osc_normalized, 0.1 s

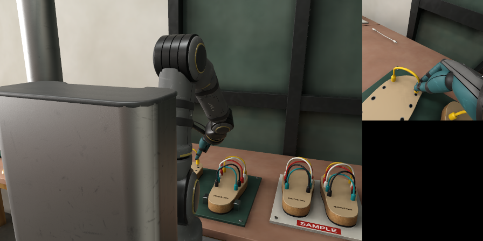R 475 94 80, -4 45 -89, 100 8 0, 0, tips 14 36 105, 14 45 106, 5 38 52. Base. Camera -408 -228 454, 89 39 -26, 40 -92 -1

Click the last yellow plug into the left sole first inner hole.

[-0.002, -0.003, -0.015, 0.000, 0.000, 0.000, 1.00, 0.000, 0.000, 0.000, 0.000, 0.000, 0.000, 0.000, 0.000, 0.000, 0.000, 0.000, 0.000]
